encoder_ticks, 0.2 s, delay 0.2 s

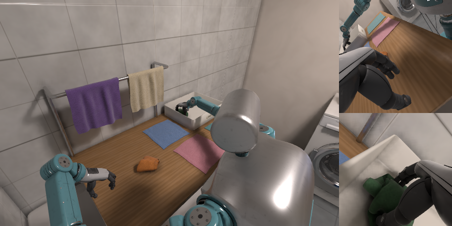R joints 87 37 -56 25 72 -38 -11, 761 -509 33, 22 -3 -98, 96 -14 22, 76, tips 15 1 124, 21 92 125, 4 92 125. L joints 84 53 -46 80 110 -105 -69, 517 318 143, 0 1 -100, 18 98 1, 50, tips 15 -14 124, 21 -79 126, 4 -79 125. Torso joints 186. Base. Camera 30 456 762, 57 -64 -51, -75 -66 -1
3042,2472,1405,2334,2872,1613,1917,76,15,1,124,21,92,125,4,92,125,2999,2654,1528,2958,3296,853,1262,50,15,-14,124,21,-79,126,4,-79,125,186,0,0,2048

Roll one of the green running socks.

3060,2449,1413,2280,2885,1606,1877,75,15,1,124,21,93,125,4,92,125,2998,2654,1528,2957,3296,853,1261,50,15,-14,124,21,-80,125,4,-79,125,186,0,0,2048
